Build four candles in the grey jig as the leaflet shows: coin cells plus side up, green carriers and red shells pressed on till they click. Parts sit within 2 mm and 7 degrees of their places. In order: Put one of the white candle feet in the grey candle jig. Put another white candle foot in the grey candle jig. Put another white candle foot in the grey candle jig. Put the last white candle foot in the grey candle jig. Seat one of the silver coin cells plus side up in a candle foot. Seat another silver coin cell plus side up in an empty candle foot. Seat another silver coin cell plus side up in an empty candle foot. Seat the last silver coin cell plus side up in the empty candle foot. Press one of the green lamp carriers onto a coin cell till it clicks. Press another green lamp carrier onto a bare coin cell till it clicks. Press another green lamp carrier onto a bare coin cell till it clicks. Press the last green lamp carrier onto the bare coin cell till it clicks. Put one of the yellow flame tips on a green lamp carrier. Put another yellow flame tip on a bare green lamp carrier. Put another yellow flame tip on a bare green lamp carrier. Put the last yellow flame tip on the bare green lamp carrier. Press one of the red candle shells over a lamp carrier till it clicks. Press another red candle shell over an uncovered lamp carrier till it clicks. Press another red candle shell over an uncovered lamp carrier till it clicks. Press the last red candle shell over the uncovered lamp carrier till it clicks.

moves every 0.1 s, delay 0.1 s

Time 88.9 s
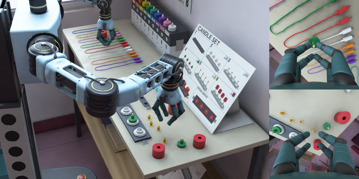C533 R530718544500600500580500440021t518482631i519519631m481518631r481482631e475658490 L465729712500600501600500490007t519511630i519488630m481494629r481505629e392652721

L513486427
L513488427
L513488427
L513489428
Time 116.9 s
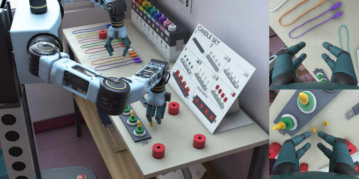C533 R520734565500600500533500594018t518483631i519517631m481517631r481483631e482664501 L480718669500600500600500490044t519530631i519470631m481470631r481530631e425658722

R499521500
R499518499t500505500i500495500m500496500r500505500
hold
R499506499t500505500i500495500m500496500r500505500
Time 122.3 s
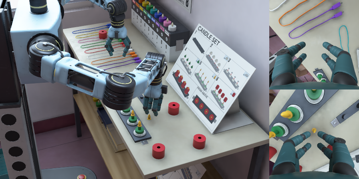C533 R518734576499600500533500594017t518483631i519517631m481516631r481484631e486665508 L481718669500600500600500490044t519530631i519470631m481470631r481530631e425658722

hold
hold
R499509500
R499517500
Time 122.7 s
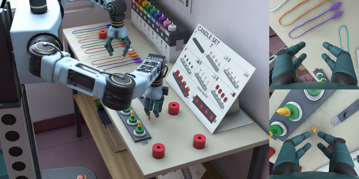C533 R519735576500600500533500594017t518483631i519517631m481516631r481484631e486665508 L480718669500600500600500490044t519530631i519470631m481470631r481530631e425658722

R499520499
R499517499t500504500i500495500m500496500r500504500
R499511499
R499507499t500505500i500495500r500504500
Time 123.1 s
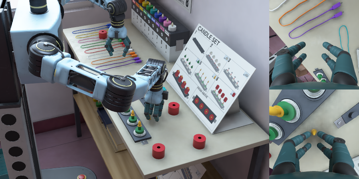C533 R519741576500600500533500594011t518486631i519514631m481514631r481486631e486667509 L481718669500600500600500490044t519530631i519470631m481470631r481530631e425658722

Rt500504500i500496500m500496500r500504500
Rt500501500i500498499m500499500r500501500
Rt500503498i500493497m500495498r500505498
R499498500t500505497i500489495m500493496r500508496
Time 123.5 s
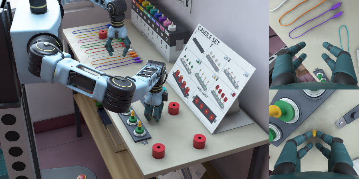C533 R519741576500600500533500594008t518488631i519512631m481511630r481489630e486668509 L480718669500600500600500490044t519530631i519470631m481470631r481530631e425658722

R497490501i500490496m500493497r500507497
R494480504t500506498i500490496m500495498r500505498
R486470510
R478464518
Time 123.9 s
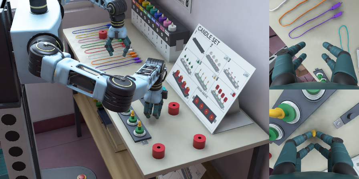C533 R517737577500600500533500594007t518488630i519511631m481507628r481494628e486666508 L480718669500600500600500490044t519530631i519470631m481470631r481530631e425658722

R468463526e507485510
R461467532
R455473536
R452480538
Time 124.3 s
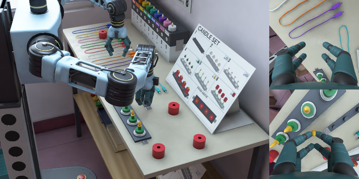C533 R508727585501600500533500594006t518488630i519511631m481507628r481494628e488663510 L480718669500600500600500490044t519530631i519470631m481470631r481530631e425658722

R452487538
R455494535
R464503528
R473509521
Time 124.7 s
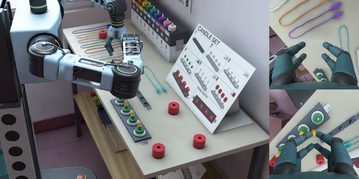C533 R493723598501600500533500594006t518488630i519511631m481507628r481494628e492663522 L480718669500600500600500490044t519530631i519470631m481470631r481530631e425658722

R483509512
hold
hold
hold
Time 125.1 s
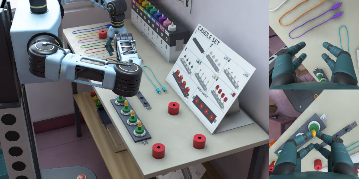C533 R489726601500600500533500594006t518488630i519511631m481507628r481494628e492664525 L480718669500600500600500490044t519530631i519470631m481470631r481530631e425658722

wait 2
R501503499
R501507499
R501509499
R500509499
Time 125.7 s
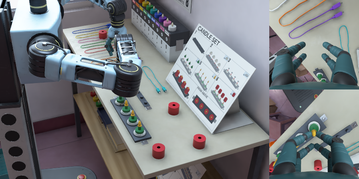C533 R489727601500600500533500594006t518488630i519511631m481507628r481494628e492665525 L480718669500600500600500490044t519530631i519470631m481470631r481530631e425658722

R500508499
R500506499
R499504499
hold
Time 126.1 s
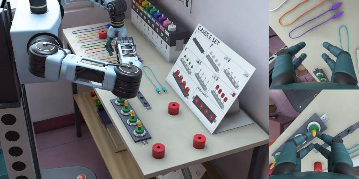C533 R489730601500600500533500594006t518488630i519511631m481507628r481494628e492666525 L480718669500600500600500490044t519530631i519470631m481470631r481530631e425658722

R499501499
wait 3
Rt500504498i500493497m500498499r500502499
Rt500501500i500498500m500499500r500501500
Rt500499500i500501500m500501500r500499500
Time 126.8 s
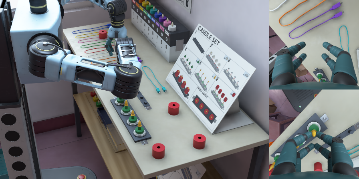C533 R489730601500600500533500594007t518488630i519511631m481507628r481494629e492666525 L480718669500600500600500490044t519530631i519470631m481470631r481530631e425658722

Rt500497500i500503500m500503500r500497500
Rt500497500i500503500m500504500r500496500
Rm500503500r500497500
Ri500503500m500504501r500496501
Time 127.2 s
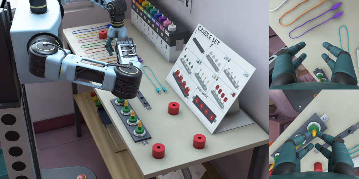C533 R489730601500600500533500594013t518485631i519514631m481510629r481490629e492666525 L480718669500600500600500490044t519530631i519470631m481470631r481530631e425658722

Rt500499500m500505502r500495502
R500498498t500494500i500507500m500509502r500490502
R507491497t500486500i500514500m500517501r500483501
R516484495m500515501r500485501
R533481491e501485494
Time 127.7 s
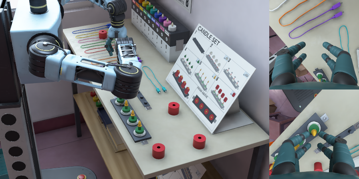C533 R490729601500600500533500594032t518475631i519524631m481523631r481477631e492665524 L480718669500600500600500490044t519530631i519470631m481470631r481530631e425658722

R548482488t500497500r500495500
R560487484
R568492482
R572498481
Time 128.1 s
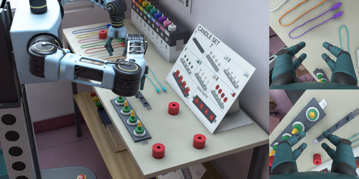C533 R505724597500600500533500594043t518471631i519530631m481529631r481470631e492662522 L480718669500600500600500490044t519530631i519470631m481470631r481530631e425658722

R572503481
R569509482
R563514483
R550519486
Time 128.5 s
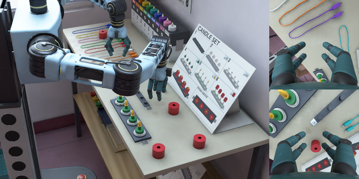C533 R528725592499600500533500594043t518470631i519530631m481530631r481470631e492663525 L480718669500600500600500490044t519530631i519470631m481470631r481530631e425658722

R535521490
R520516494
hold
hold
